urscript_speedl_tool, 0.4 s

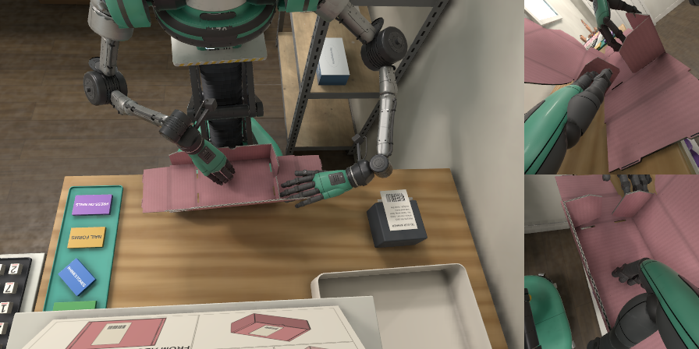R -89 879 465, -4 92 38, 75 27 -60, 96, tips 16 -8 123, 21 106 124, 4 106 125, -12 108 121, -28 105 102. L 191 913 378, -32 94 -8, 93 33 16, 30, tips 55 -104 74, 27 -144 96, 2 -153 102, -18 -145 98, -40 -123 85. Base. Camera 1696, 5 90 43, 100 -5 0

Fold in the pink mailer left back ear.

speedl(in_tool([0.000, 0.000, 0.000, 0.00, 0.00, 0.00]), a=5) # right
rq_move(0) # right
set_thumb([0.000, 0.000, 0.000]) # right
set_index([0.000, 0.000, 0.000]) # right
set_middle([0.000, 0.000, 0.000]) # right
set_ring([0.002, -0.003, 0.001]) # right
set_little([0.000, 0.000, 0.000]) # right
speedl(in_tool([0.052, -0.099, 0.083, 0.12, -0.02, -0.08]), a=5) # left
rq_move(176) # left
set_thumb([0.000, 0.000, 0.000]) # left
set_index([-0.003, 0.002, 0.005]) # left
set_middle([0.003, 0.002, 0.002]) # left
set_ring([0.000, 0.000, 0.000]) # left
set_little([0.000, 0.000, 0.000]) # left
set_base([0.000, 0.000, 0.000])
